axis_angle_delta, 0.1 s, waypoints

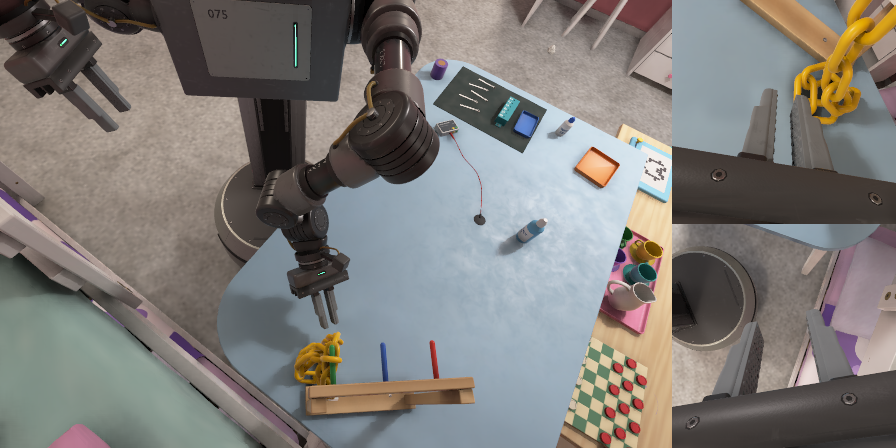R 368 -195 360, 16 37 -91, 99 -12 12, 36. L 620 148 60, 78 24 -57, 40 -90 16, 13. Base. Camera 774 89 793, -45 10 -89, 4 99 9

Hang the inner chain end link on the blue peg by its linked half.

right position: 0.0 0.0 0.0
left position: 1.6 -1.8 -1.4; rotation: 0.06 -0.24 0.97 7.2
base: 0.0 0.0 0.0
